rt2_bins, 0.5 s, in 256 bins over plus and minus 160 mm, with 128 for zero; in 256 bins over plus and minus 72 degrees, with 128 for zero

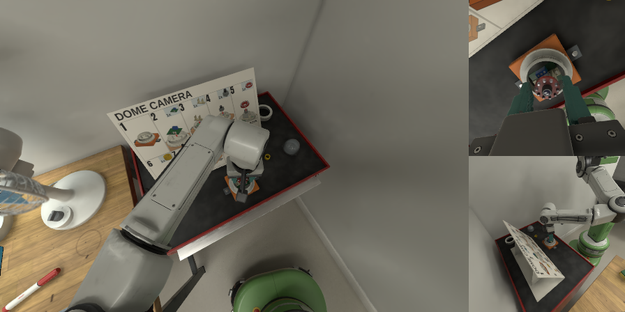R 656 126 75, 0 0 -100, -13 -99 0, 44. Base. Head -11 64. Camera 503 183 571, 43 -8 -90, -19 -98 0

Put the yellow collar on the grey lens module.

0 131 124 145 128 128 129 150 128 128 128 128 128
